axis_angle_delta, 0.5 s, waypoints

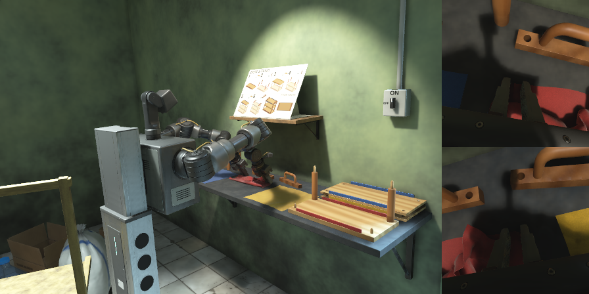R 715 -94 817, 53 -9 -85, -16 -99 0, 17. L 746 105 817, 53 -9 -84, -16 -99 0, 18. Base. Camera -683 -1139 1368, 69 70 -19, 70 -71 -6

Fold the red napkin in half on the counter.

right position: 0.2 1.0 -0.3; rotation: 0.82 -0.07 -0.57 0.3; gripper: 0.7
left position: -0.1 -0.7 -0.2; rotation: 0.32 0.43 -0.84 0.6; gripper: 0.0
base: -0.1 0.0 0.0
